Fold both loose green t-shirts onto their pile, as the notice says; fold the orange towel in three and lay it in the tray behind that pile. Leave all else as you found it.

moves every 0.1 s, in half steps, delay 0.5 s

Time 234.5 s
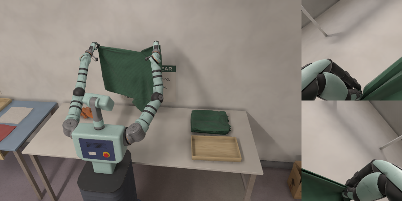C534 R501666701515526595504404526000t514534605i518541605m503536604e497730603 L377672732535526590490597476000t512470605i518457606m503459607e348729631

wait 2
R500512506 L500512500498500500500
R503526518498500500500 L502526508
R503532524 L503532514498500502500
R503530524498500500500 L501532514498500502500
R503530522498500500500 L501532512
R501530514496500500500 L502532506498500500500
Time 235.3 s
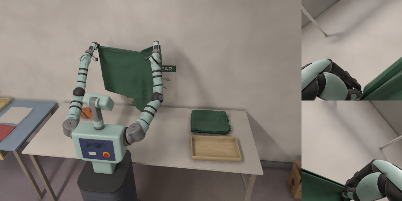C534 R501666701515526595504404526000t514534605i518541605m503536604e497730603 L377672732535526590490597476000t512470605i518457606m503459607e348729631

R498534492494498502500 L499536484494500502500
R494540466492498502500e541548488 L496540462492502504500
R493542454492498500500e551548481 L493544452492502504500i496528483
R493542454490496501500e541548480 L493544450494502504500
R493542454490496501500e537540480 L493544452494502504500
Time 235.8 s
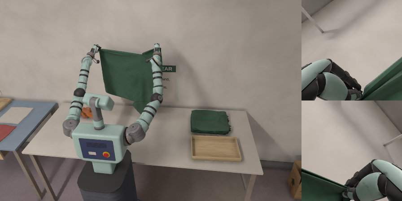C534 R503676709515528595504404528000t514534605i518541605m503536604e496734605 L378682737534529589489596473000t512470605i518457606m503459607e348732632

R490544455490496501500e535538478 L492544456492504504500t507457473
R492542456490496501500 L492542456492504504500
R492542456488496501500 L490544455492502504500
R492542456488496501500 L490542455492502504500
R492542456490496501500 L492542456492504504500
